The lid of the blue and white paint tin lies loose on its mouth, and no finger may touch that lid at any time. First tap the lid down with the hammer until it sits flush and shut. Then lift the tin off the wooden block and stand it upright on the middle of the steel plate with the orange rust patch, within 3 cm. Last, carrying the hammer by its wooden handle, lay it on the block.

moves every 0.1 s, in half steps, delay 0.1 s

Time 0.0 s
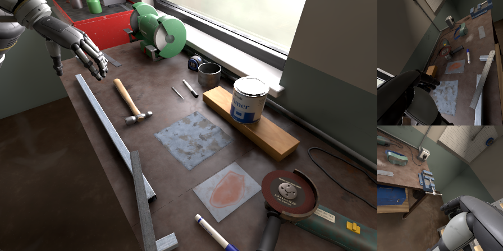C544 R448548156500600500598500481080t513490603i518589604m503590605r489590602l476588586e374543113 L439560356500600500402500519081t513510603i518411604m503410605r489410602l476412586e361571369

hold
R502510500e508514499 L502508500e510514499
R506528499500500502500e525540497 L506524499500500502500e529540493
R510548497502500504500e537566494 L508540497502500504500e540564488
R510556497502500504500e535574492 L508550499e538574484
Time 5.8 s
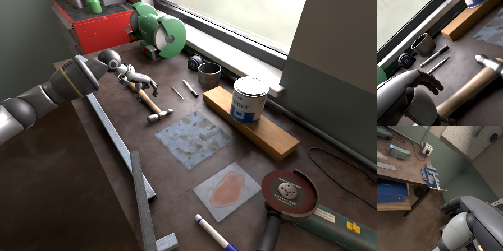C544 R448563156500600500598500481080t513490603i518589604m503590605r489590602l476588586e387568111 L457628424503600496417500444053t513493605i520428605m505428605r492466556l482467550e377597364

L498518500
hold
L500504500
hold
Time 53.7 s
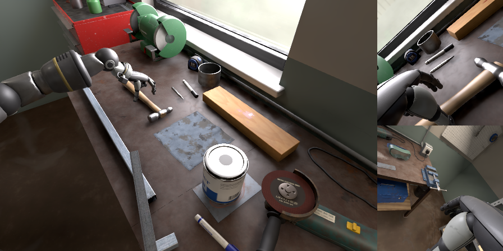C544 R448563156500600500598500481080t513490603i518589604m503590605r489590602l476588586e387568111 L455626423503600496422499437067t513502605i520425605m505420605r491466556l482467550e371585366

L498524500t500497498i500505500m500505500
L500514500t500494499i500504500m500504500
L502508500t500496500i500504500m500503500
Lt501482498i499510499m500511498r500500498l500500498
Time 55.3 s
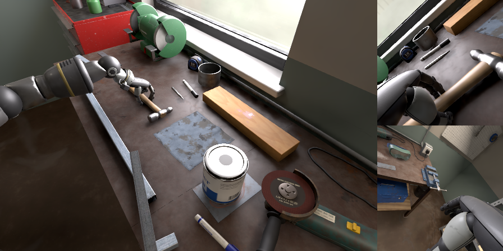C544 R448563156500600500598500481080t513490603i518589604m503590605r489590602l476588586e387568111 L455631423503600496422500437028t513482605i520441605m505441605r492466556l482467550e371587366

Lt500496500i500505500m500505500
Lt500496500i500501500m501500500
Lt500495500i500499500m500499500
Lt500493498i500504499m500504499
Lt501481494i499511497m499510496r500500498l500500498
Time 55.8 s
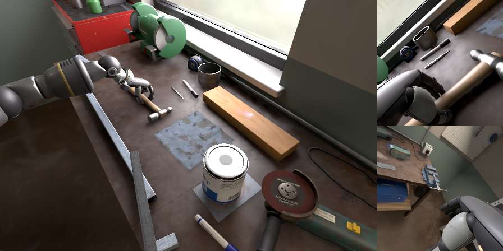C544 R448563156500600500598500481080t513490603i518589604m503590605r489590602l476588586e387568111 L455631423503600496422500437022t513478605i520443606m505443605r492466556l482467550e371587366

L500500500t503471487i498517494m499516493l501500498
Lt503469486i497517494m499516493r500500497
Li497516494m500513495l501500498
Lt502479490m500507497r500500498
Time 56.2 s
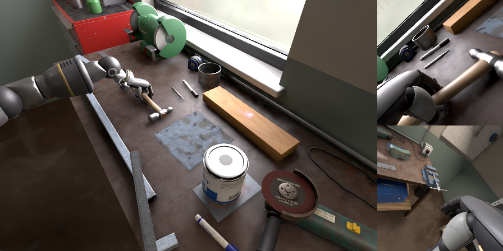C544 R448563156500600500598500481080t513490603i518589604m503590605r489590602l476588586e387568111 L455632423503600496422500438002t514467601i519451603m504454602r492466553l482467548e371587366

Li499514495r500500498l500500498
Ll500500498
Lr500500498
hold
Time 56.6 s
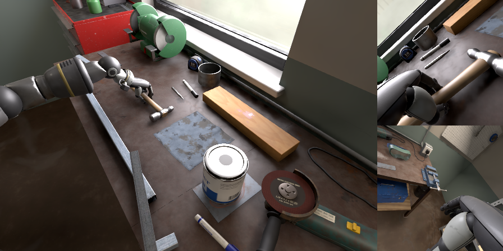C544 R448563156500600500598500481080t513490603i518589604m503590605r489590602l476588586e387568111 L455632423503600496422500437002t514468602i520451604m505455602r492466551l482467546e371587366

L500496498t501478489r500499498l500499498
L500494498
hold
Lr500499498l500499499
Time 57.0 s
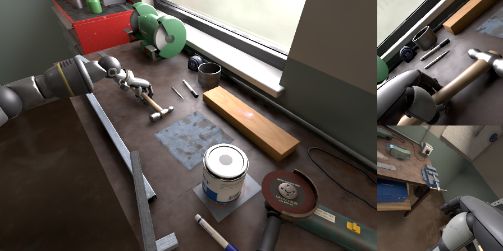C544 R448563156500600500598500481080t513490603i518589604m503590605r489590602l476588586e387568111 L455631423502600496422500437002t514468602i521451604m505455602r491464549l482466544e371587366

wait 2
L504472498
L510446497
L525428491
L538420484498502498500e523472513
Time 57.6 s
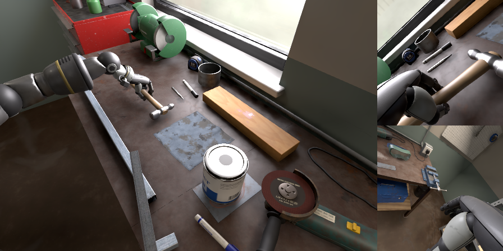C544 R448563156500600500598500481080t513490603i518589604m503590605r489590602l476588586e387568111 L456626423502600497422500438003t514468602i521451604m505455602r491463548l482465543e371586367

L559424476e538470516
L574436470496502496500e549476515
L584450467e557476514
L590462466496504496500e565472513
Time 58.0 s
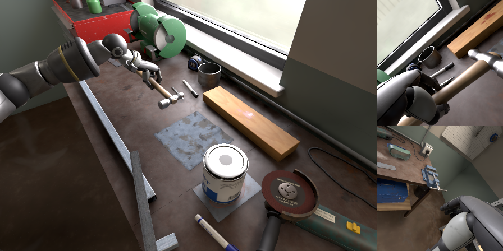C544 R448563156500600500598500481080t513490603i518589604m503590605r489590602l476588586e387568111 L468610418504600496421501439003t514468602i521451604m505455602r491463548l482465543e379580370

L597472462497504494500
L599476461499504494500
L597478462499504494500
L599482461
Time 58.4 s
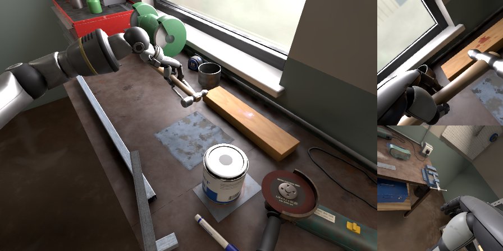C544 R448563156500600500598500481080t513490603i518589604m503590605r489590602l476588586e387568111 L489604410506600495419502441003t514468602i521451604m505455602r491463548l482465543e394574372

L599488461498504496500
L599494461499504494500
L599502461497504494500t500478489r500501499
L599506461497504494500
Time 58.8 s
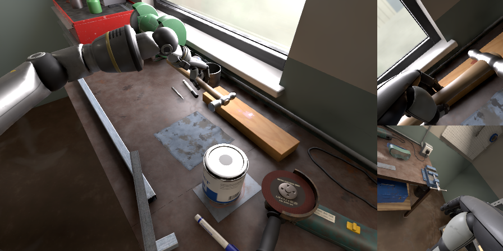C544 R448563156500600500598500481080t513490603i518589604m503590605r489590602l476588586e387568111 L511602402509599494418504443003t514469602i521451604m505455602r491463548l482465543e412567371

L599508461499504494500
L597508462499504494500
L595510464e594488448
L588516465498502496500e593504442
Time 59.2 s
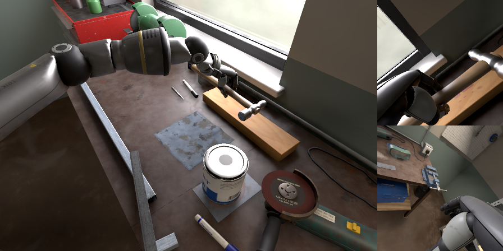C544 R448563156500600500598500481080t513490603i518589604m503590605r489590602l476588586e387568111 L534604393512599493416506446003t514469602i521452604m505456601r491463548l482465543e432559364

L572522470498502496500
L557520478498502496500
L538514486
L521508490
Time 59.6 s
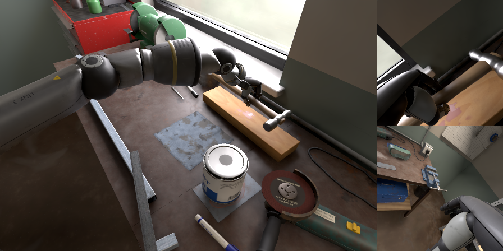C544 R448563156500600500598500481080t513490603i518589604m503590605r489590602l476588586e387568111 L550609387514599493415508447003t513469602i521452604m505456601r491463548l482465543e451562351

L508502497
hold
hold
hold
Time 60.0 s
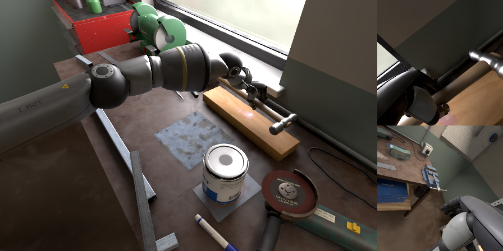C544 R448563156500600500598500481080t513490603i518589604m503590605r489590602l476588586e387568111 L553611386514599493415508447003t513469602i521452604m505456601r491463548l482465543e455563347

hold
hold
L498498500
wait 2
L498496500
hold
L498496500
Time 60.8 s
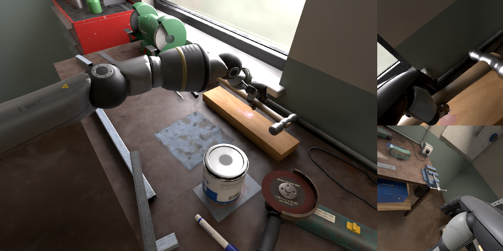C544 R448563156500600500598500481080t513490603i518589604m503590605r489590602l476588586e387568111 L553611386514599493415508447003t513469602i521452604m505456601r491463548l482465543e455563347

L500502500496500500500
L500514500
L502526500
L502530502498500498500
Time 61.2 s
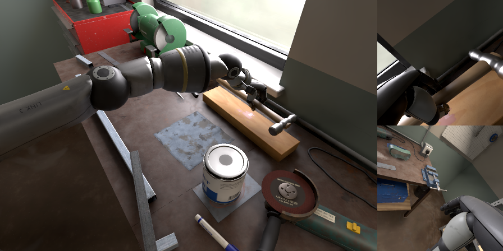C544 R448563156500600500598500481080t513490603i518589604m503590605r489590602l476588586e387568111 L553613386514599492415508447003t513469602i521452604m505456601r491463548l482465543e456565346

L502528500
L500522498
L500516500
L498510500
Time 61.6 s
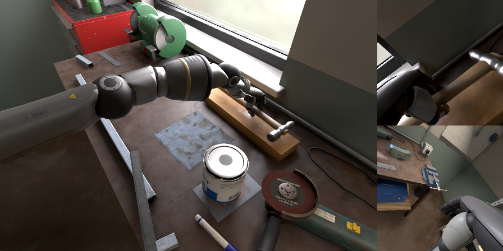C544 R448563156500600500598500481080t513490603i518589604m503590605r489590602l476588586e387568111 L554620386514599492415508447003t513469602i521452604m505456601r491463548l482465543e457569344

hold
L498498500
hold
hold
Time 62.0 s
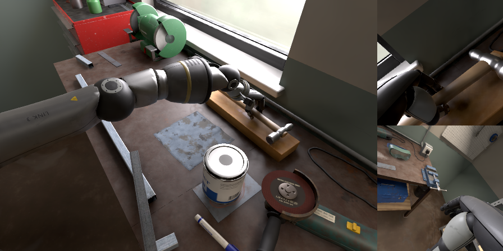C544 R448563156500600500598500481080t513490603i518589604m503590605r489590602l476588586e387568111 L554621386514599492415508447003t513469602i521452604m505456601r491463548l482465543e458570344

hold
Lt501478490i497514494m500506497
L500498498t501483493i497510495m500504497
Lt500494498i499503499m500501499
Lt500499500i500499500m500499500r500499500
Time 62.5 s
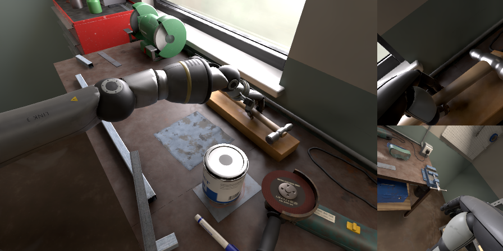C544 R448563156500600500598500481080t513490603i518589604m503590605r489590602l476588586e387568111 L554622386514599492415508447003t513470603i521453604m505456601r491463548l482465543e458570343

Lt500500499i501499500r500500501
L498496502i500499500m500499500
L498498502500500500500t500500499m500499500
Lt500501500i500499500m500497500
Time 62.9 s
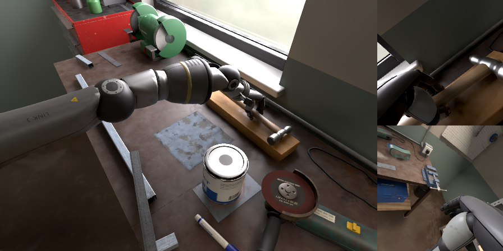C544 R448563156500600500598500481080t513490603i518589604m503590605r489590602l476588586e387568111 L554621386515599492416508447008t513473603i521449604m505454602r491463548l482465543e458570343

Lt500507501i500493500m500490501r500500501l500500501
Lt499513501i500487500m499483502r500502504l501502503
Lt499518501i499483500m499478502r500501503l500502504
Lt499517500i499486500m499481501r500502505l500501502
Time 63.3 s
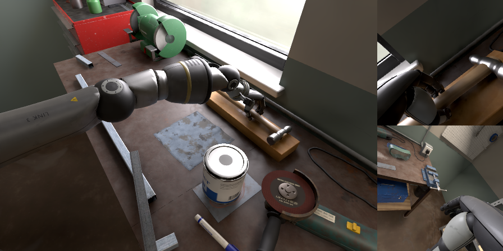C544 R448563156500600500598500481080t513490603i518589604m503590605r489590602l476588586e387568111 L554621386514599492416508447023t513479603i521443605m505444603r491464549l482465544e458570343

Lt500507501i499494501m500493501r500502503l500500501
Lt500500501i500500501m501501501r500501503l500500501
hold
Lt500496500i500502500r500500501l500500501
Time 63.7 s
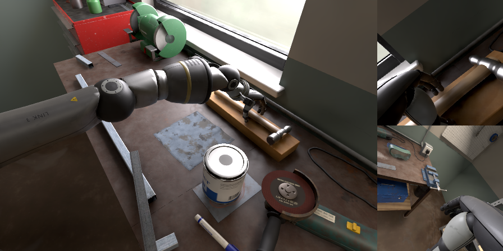C544 R448563156500600500598500481080t513490603i518589604m503590605r489590602l476588586e387568111 L554621386514599492416508447050t512493604i520431605m505429605r491466554l482467547e458570343

Ll501500501
Lt501497500l501500501
Ll500500501
Ll500500502
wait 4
L502502500
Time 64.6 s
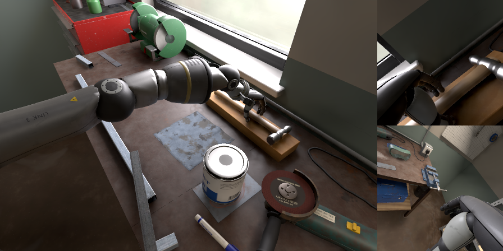C544 R448563156500600500598500481080t513490603i518589604m503590605r489590602l476588586e387568111 L554621386514599492415508447043t513488605i520433605m505432605r491466555l482467550e458570343

Lt500500499
hold
L502502500
hold
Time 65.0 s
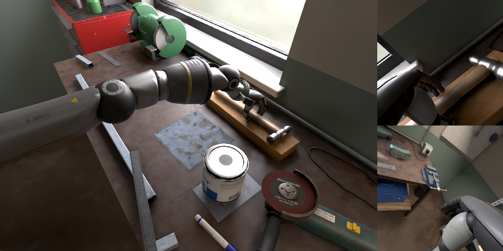C544 R448563156500600500598500481080t513490603i518589604m503590605r489590602l476588586e387568111 L554621386514599492415508447044t513489604i520433605m505432605r491466555l482467550e458570343

L500498500t500501500i500498500m500499500
L500490500t500506501i500495500m500495500
L500478500t500509501i500491500m500492500
L496460498t500511501i500489500m500489500
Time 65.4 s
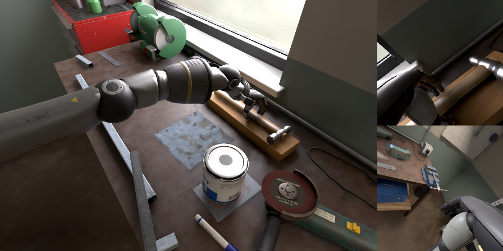C544 R448563156500600500598500481080t513490603i518589604m503590605r489590602l476588586e387568111 L554621386514599492415508447047t512490604i520431605m505431606r491466555l482467550e458570343

L492444497t500511500i500489500m500489500
L478432498
L464428494
L446428496
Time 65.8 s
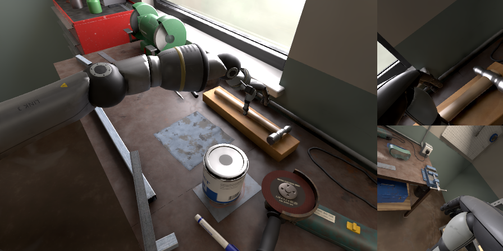C544 R448563156500600500598500481080t513490603i518589604m503590605r489590602l476588586e387568111 L552609385514599492415508447073t512503605i520418606m505418606r491466555l482467550e452562350

L434432497
L424438498
L420444497
L426450498
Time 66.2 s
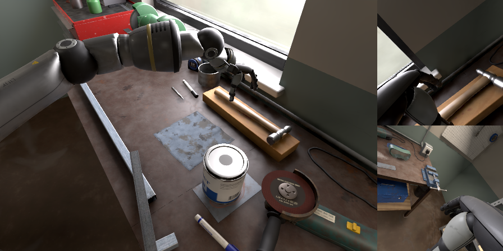C544 R448563156500600500598500481080t513490603i518589604m503590605r489590602l476588586e387568111 L538594385515599492416508447075t512505605i520417606m505417606r491466555l482467550e434556363

L438456499
L456468499
L472480499
L486492500
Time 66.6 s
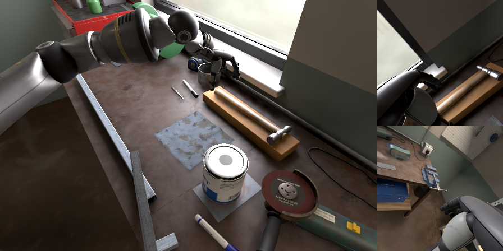C544 R448563156500600500598500481080t513490603i518589604m503590605r489590602l476588586e387568111 L524585384515599492416508447075t512505605i520417606m505417606r491466555l482467550e421560368

hold
hold
hold
hold
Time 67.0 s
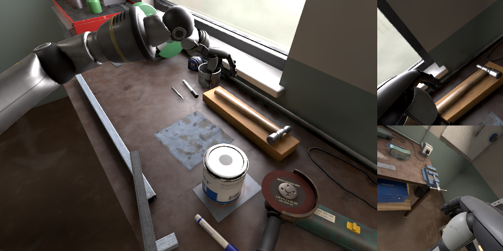C544 R448563156500600500598500481080t513490603i518589604m503590605r489590602l476588586e387568111 L522584384514599492415508447075t512505605i520417606m505417606r491466555l482467550e419561369

hold
hold
hold
hold
